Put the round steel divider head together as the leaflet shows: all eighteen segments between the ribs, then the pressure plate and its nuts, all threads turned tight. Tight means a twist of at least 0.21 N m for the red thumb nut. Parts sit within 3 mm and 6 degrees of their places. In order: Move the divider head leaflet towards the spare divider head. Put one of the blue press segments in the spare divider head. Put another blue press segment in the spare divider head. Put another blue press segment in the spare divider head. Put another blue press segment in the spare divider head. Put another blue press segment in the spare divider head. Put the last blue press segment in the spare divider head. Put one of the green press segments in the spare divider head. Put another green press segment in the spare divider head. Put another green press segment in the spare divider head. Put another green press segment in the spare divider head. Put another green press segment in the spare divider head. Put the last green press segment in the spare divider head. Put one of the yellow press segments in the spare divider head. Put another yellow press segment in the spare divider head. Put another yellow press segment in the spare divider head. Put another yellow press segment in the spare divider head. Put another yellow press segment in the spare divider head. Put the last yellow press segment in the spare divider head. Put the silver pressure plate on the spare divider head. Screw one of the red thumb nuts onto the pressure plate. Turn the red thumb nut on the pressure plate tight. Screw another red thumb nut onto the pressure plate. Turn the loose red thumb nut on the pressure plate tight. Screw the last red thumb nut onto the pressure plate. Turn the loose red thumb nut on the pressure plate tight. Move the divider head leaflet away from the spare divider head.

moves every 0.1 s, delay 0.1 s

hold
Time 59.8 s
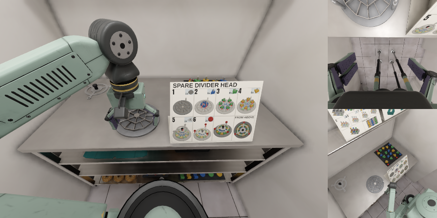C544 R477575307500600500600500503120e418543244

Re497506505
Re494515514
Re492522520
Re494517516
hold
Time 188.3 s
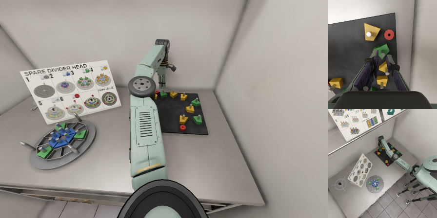C544 R498604417500600499521501598020e482560330

hold
R499500500
hold
R500500500
R500501500
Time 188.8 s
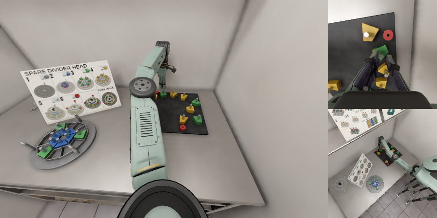C544 R498605417500600500521500598020e481560330

R500508500
R500515500
R500518500
R500516499
R499513499
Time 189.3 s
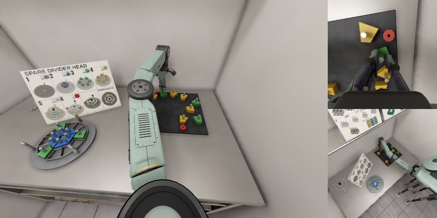C544 R498611417500600500521500598020e479562330

R500508500
R500504500
hold
hold
R500500500500500500487
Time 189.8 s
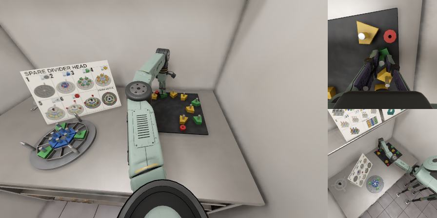C544 R498614417500600500521500598020e477564330

hold
hold
hold
hold
hold
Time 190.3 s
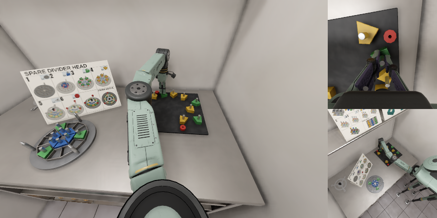C544 R498614417500600500521500598011e477564330

hold
hold
R500490500
R499479499
R494465493
R486458486
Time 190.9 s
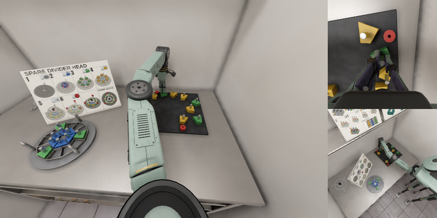C544 R498610417500600500521500598011e478562330

R475461476500499500500
R467470468500498500500
R461479462499497500500
R461486461499497499500
R460492460499497499500
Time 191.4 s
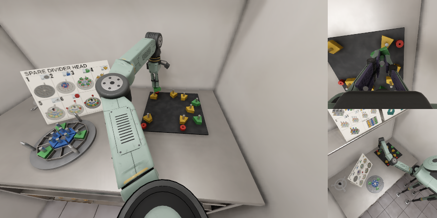C544 R485593404499600501519499598011e459552319

R459494459499497499500
R458497458498497500500
R458499458498497500500e463495457
R459500460499496499500e468495458
R459500460499496500500
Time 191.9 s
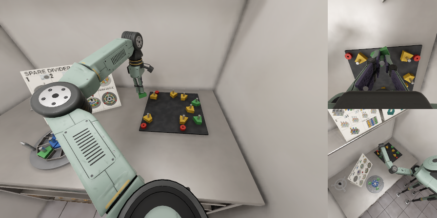C544 R464590382500600501514499599011e435548298

R459500460499496500500
R459501459499496500500
R458501458499496499500
R459500460499496499500
R460500460499496500500
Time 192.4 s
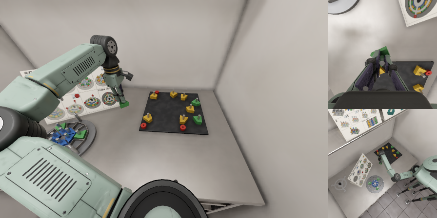C544 R442590360500600501506499600011e422548274

R459500459500496500500
R458500458500496500500
R459500460499496500500
R460501460499497500500
R460502460499497500500
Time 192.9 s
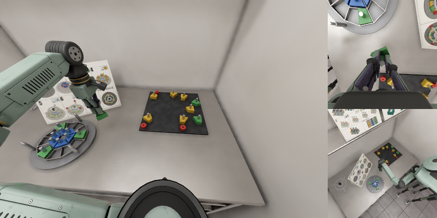C544 R418590337500600500498500600011e415551246

R459504459500497500500
R459507460500497500500
R460512460499497501500
R462517462
R469523469499498500500
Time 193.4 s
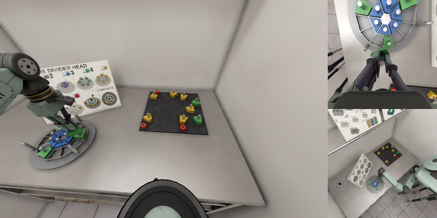C544 R397594315500600500493500600011e415556227

R479525479
R488523488
R495518495
R498509499
R500503500
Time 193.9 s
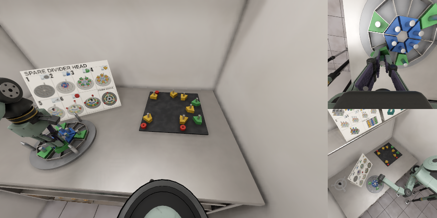C544 R389605307500600500492500600011e415562222

R500500500
hold
hold
R500502500500502500500
R500504500500503500500
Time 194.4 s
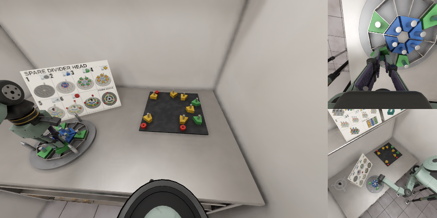C544 R389606307500600500493500600011e415562222

R500506500500504500500
R499506500501503500500
R500506500501502500500
R500505500500501500500
R500505500
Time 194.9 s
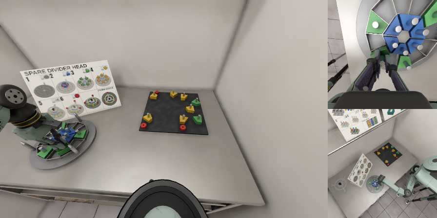C544 R389609307500600500498500600011e415564221

R500505501
R500505500
R500505500
R500505500
R500504500
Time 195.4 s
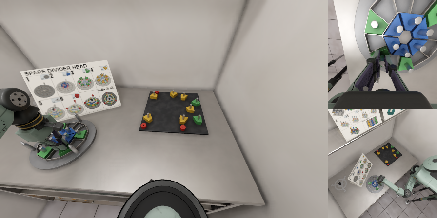C544 R389611307500600500498500600011e414565221

R500503500
R500503500500500500510
R500502500500500500509
hold
hold
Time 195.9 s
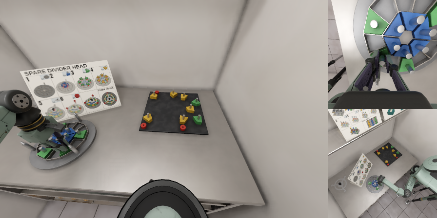C544 R389613307500600500498500600018e414566221

hold
hold
R500490500
R501479500
R503466501
R507461503e506469505
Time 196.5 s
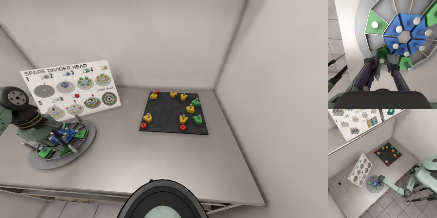C544 R389609307500600500498500600020e415564221

R525473507e509465502
R544489512
R554500515
R555501516
R555500515e498498512
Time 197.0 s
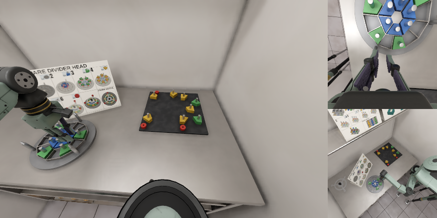C544 R405598311500600500498500600020e417552223

R555500515e497499516
R556501516
R555501516
R554500515
R555500516
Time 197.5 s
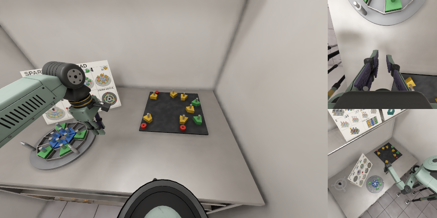C544 R434598320499600500498500600020e417549232

R556500516e501493534
R556500516e501497538
R555500516e499507545
R555500516e503504547
R555500516e508498547
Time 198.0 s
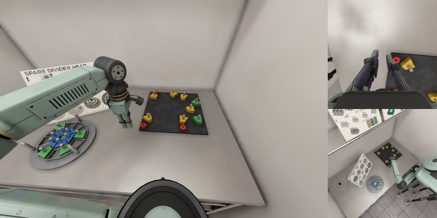C544 R462598328499600500498500600020e417546251

R554500515e510503550
R555500515e514503552
R555501516e520499551
R555500515e523504552
R554500515e527504551
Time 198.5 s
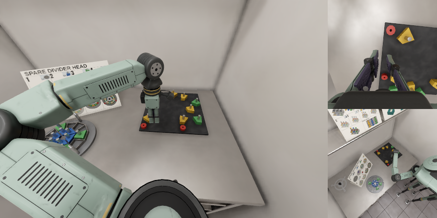C544 R495598337499600500498500600020e427547284

R554501516e531497545
R554500516e535495542
R555501515e538507546
R555503515e540510544
R555505516
